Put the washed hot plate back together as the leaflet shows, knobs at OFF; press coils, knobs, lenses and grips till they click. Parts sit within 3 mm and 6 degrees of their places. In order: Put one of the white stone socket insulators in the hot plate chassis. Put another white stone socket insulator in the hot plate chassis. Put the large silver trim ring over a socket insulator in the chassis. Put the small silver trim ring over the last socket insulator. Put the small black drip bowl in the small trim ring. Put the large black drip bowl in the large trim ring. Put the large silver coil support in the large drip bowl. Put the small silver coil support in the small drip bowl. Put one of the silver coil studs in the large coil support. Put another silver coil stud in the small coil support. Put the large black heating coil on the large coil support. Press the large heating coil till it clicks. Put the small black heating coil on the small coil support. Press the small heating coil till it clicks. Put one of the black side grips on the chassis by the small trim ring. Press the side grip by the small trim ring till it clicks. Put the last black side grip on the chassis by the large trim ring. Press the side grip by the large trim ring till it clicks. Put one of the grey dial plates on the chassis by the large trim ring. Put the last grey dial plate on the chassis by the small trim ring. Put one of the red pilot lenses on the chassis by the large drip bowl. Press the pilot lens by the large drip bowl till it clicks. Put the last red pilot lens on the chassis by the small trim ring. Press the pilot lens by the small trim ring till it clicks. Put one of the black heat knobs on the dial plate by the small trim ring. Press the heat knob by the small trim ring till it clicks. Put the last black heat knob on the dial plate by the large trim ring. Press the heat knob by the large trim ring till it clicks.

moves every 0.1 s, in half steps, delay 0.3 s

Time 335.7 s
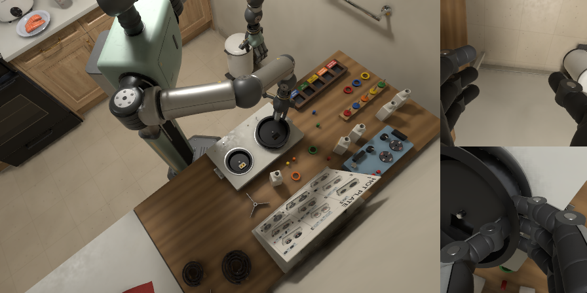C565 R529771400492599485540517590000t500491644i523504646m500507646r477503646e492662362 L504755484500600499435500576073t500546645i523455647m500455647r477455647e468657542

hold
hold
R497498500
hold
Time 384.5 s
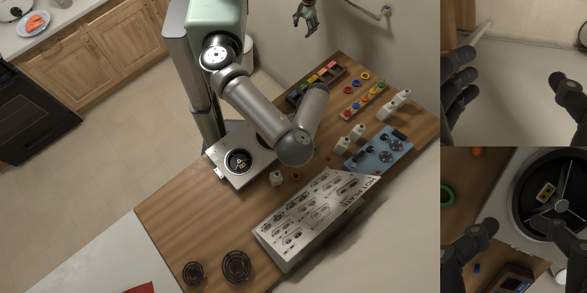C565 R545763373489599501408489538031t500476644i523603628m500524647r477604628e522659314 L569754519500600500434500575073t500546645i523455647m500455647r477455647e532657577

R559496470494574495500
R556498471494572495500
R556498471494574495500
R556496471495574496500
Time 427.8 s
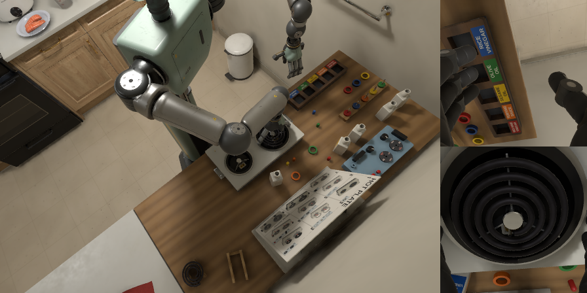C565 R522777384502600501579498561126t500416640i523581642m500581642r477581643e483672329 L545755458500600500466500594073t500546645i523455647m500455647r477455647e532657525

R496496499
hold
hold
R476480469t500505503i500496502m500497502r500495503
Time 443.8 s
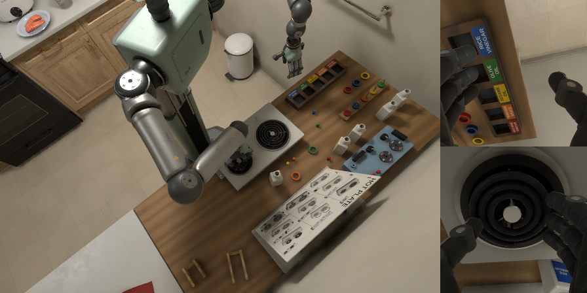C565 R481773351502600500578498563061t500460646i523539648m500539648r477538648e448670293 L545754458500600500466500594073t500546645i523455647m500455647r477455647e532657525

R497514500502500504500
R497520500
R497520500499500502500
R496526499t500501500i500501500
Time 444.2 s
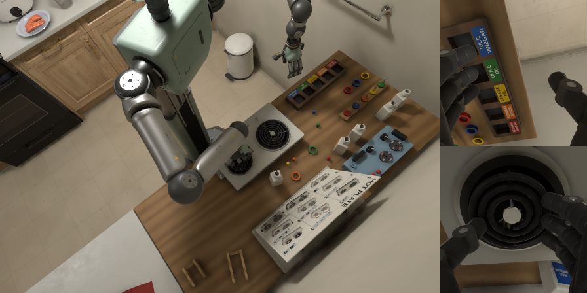C565 R481775352501600501578499563056t500462645i523536647m500536647r477536647e448671294 L545754458500600500466500594073t500546645i523455647m500455647r477455647e532657525

R494534498t500503500i500502500r500502500
R494536498t500505501i500503501m500503501r500503501e505518507
Rt500507501i500505501m500504501r500505501e505514504
Rt500508501i500506502m500506502r500506502
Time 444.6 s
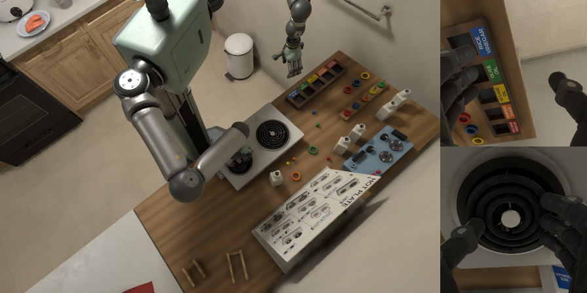C565 R481776352501600500578499563057t500460644i523535646m500535646r477535646e448672294 L545754458500600499466500594073t500546645i523455647m500455647r477455647e532657525

Rt500510502i500507503m500506503r500507503
hold
R496524499
R497504500503502500500
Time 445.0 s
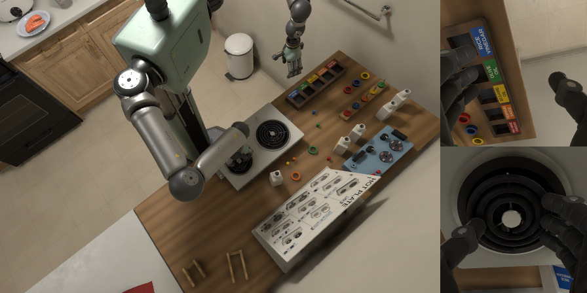C565 R481776352501600500578500563057t500462645i523536646m500536646r477536646e449671294 L545755458500600500466500594073t500546645i523455647m500455647r477455647e532657525

R499494502504504498500t500498499i500498499m500498499r500498499
R500494503501502498500t500494497i500495498m500495498r500495497
Rt500493497i500496498m500496498r500496498
Rt500497499i500499500m500500499
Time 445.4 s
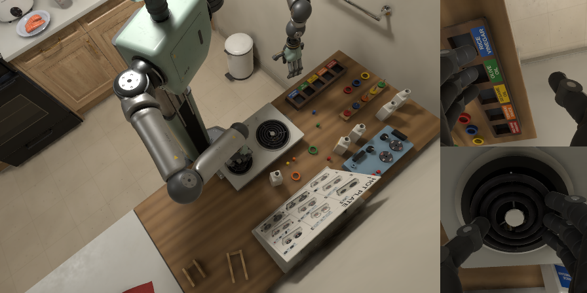C565 R481775351501600501579498562055t500466646i523540648m500539648r477539648e447671293 L545755458500600500466500594073t500546645i523455647m500455647r477455647e532657525

R494498501t500500501m500501500
Rr500501501
hold
R497500498t500501500
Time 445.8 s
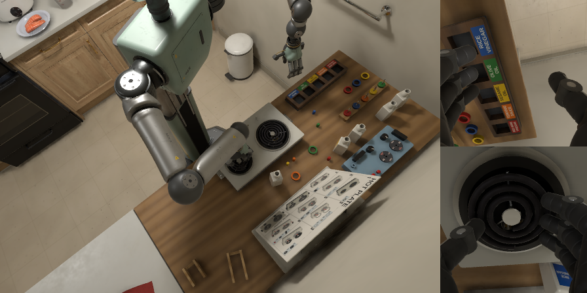C565 R481774352501600501579498562057t500461644i523536647m500535646r477535646e447670293 L545754458500600500466500594073t500546645i523455647m500455647r477455647e531657525

R497500498
hold
R497500500
hold
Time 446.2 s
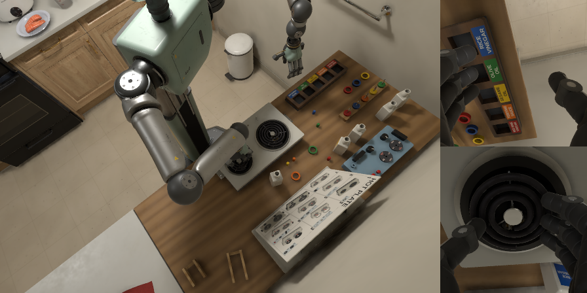C565 R481775351501600501579498562057t500462645i523536647m500536646r477536647e447670293 L545754458500600500466500594073t500546645i523455647m500455647r477455647e532657525

Rt500490500i500510500m500510500r500510500
Rt500480500i500522499m500521500r500522499
Rt500481500r500521499
Rt500484500i500516500m500515500r500516500
Rt500487500i500510500m500511500r500511500
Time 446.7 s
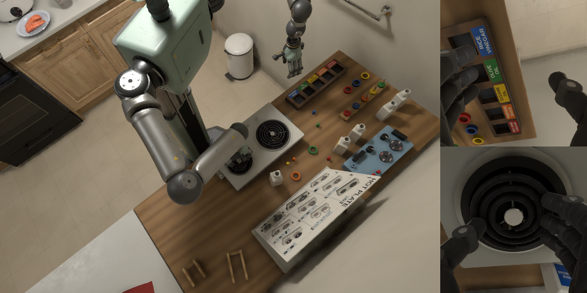C565 R481775351501600501579498562065t500458645i523541647m500541647r477541647e447670293 L545754458500600500466500594073t500546645i523455647m500455647r477455647e532657525

Rt500490500i500507500m500508500
hold
hold
hold
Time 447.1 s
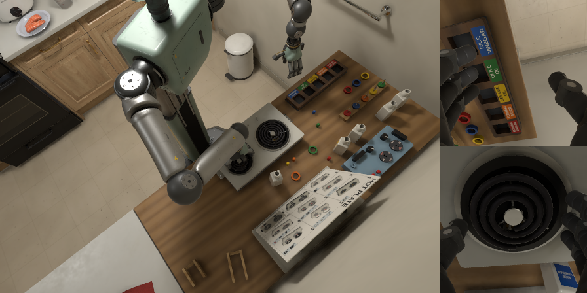C565 R481775351501600501579498562102t500440645i523560647m500559647r477561647e447670293 L545754458500600500466500594073t500546645i523455647m500455647r477455647e532657525

hold
hold
hold
Rt500501500
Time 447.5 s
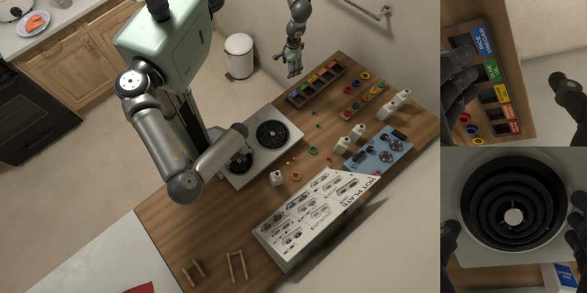C565 R481775351501600501579498562112t500434645i523564647m500564647r477564647e447670293 L545754458500600500466500594073t500546645i523455647m500455647r477455647e532657525

hold
R499498502
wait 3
R497506500
R497514500
R497516500
R498514499
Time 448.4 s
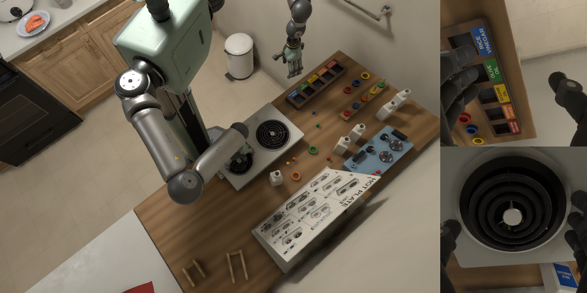C565 R481775352501600501579498562112t500435645i523564647m500564647r477564647e447670293 L545754458500600500466500594073t500546645i523455647m500455647r477455647e532657525

R497508500
hold
hold
Rt500499499
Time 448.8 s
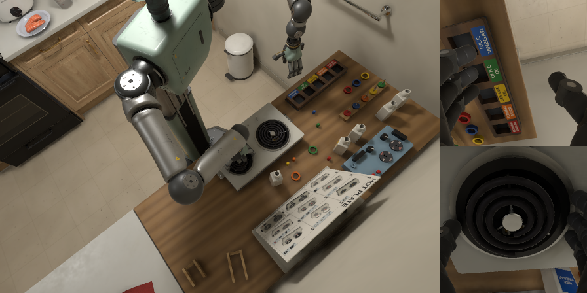C565 R481778352501600501579498562112t500435645i523564647m500564647r477564647e447673294 L545754458500600500466500594073t500546645i523455647m500455647r477455647e532657525

Rt500501500i500498500m500499500r500499500
Rt500505500i500495500m500496500r500496500
Ri500495500
Ri500495500m500496500r500496500
Rt500503500i500495500m500495500r500496500
Ri500495500r500496500
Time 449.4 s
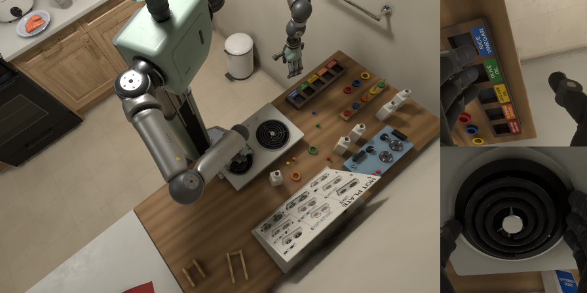C565 R481778352501600501579498562107t500436645i523560647m500561647r477562647e447673294 L545754458500600500466500594073t500546645i523455647m500455647r477455647e532657525

Rt500503500i500495500m500495500r500496500
Rt500499500i500495500m500501500r500496500
Ri500495500m500501500r500496500
Ri500495500r500496500
Rt500499500i500499500r500495500
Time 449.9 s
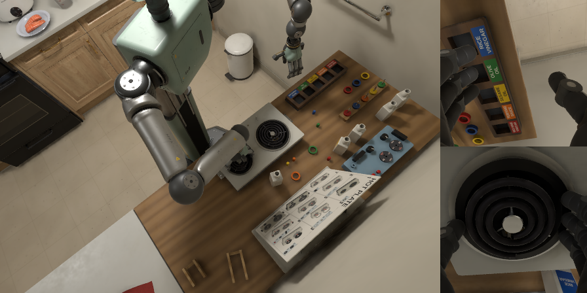C565 R481778352501600501579498562102t500438645i523552646m500558647r477555647e447673294 L545754458500600500466500594073t500546645i523455647m500455647r477455647e532657525

Rr500495500
Rr500495500
Rt500508500i500497500m500498500r500498500
Rt500518501i500492500m500493501r500494500
Rt500526500i500487500m500488501r500489500
Rt500526500i500486500m500488501r500486500
Rt500526500i500484500m500486501r500485500
hold
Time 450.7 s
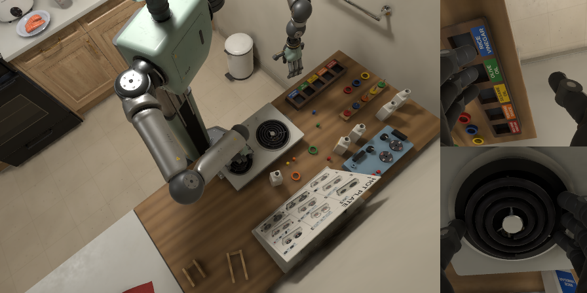C565 R481778352501600501579498562098t500441645i523551646m500557647r477551647e447673294 L545754458500600500466500594073t500546645i523455647m500455647r477455647e532657525

hold
hold
R497496498
R497492498
hold
R497492500
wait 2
Rt500520501i500489500m500491501r500489500
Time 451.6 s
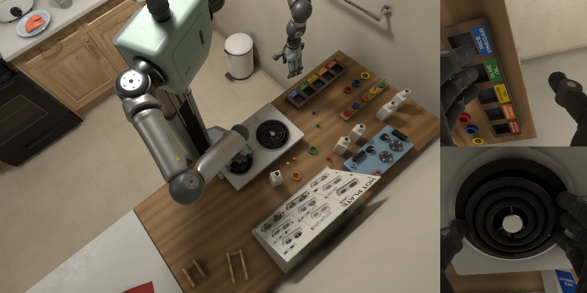C565 R481778352501600501579499562097t500441645i523550646m500556647r477550647e447673294 L545755458499600500466500594073t500546645i523455647m500455647r477455647e531657525

Rt500507501i500496500m500497500r500496500
Rt500499500i500501500m500501500r500501500
hold
Rt500499500i500501500m500501500r500501500
Ri500501500m500501500r500501500
R498500499t500497500i500503500m500503500r500503500
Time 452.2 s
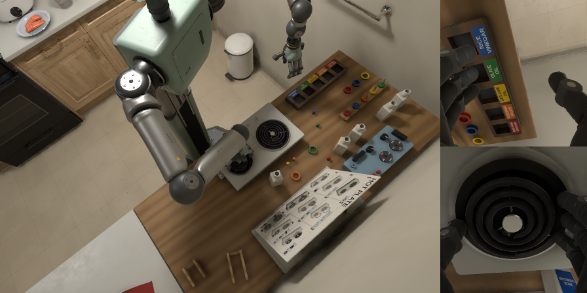C565 R481777352501600501579498562100t500439645i523551646m500557647r477551647e447672294 L545754458500600500466500594073t500546645i523455647m500455647r477455647e531657525

Rt500495500i500509500m500507500r500509500
Rt500494500i500512500m500510500r500512500
Rt500495500i500511500m500508500r500510500
Rr500506500
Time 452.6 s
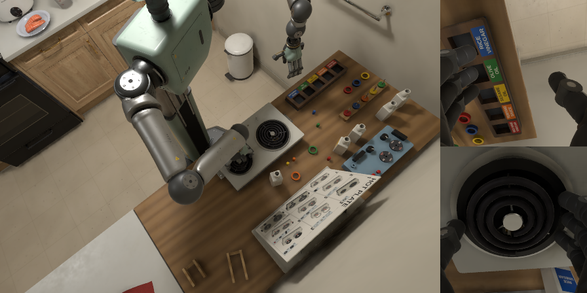C565 R481777352501600501579498562104t500438645i523553647m500559647r477553647e447672293 L545755458500600500466500594073t500546645i523455647m500455647r477455647e532657525

Rt500499500m500500499
Rm500498500
Rm500498500
hold
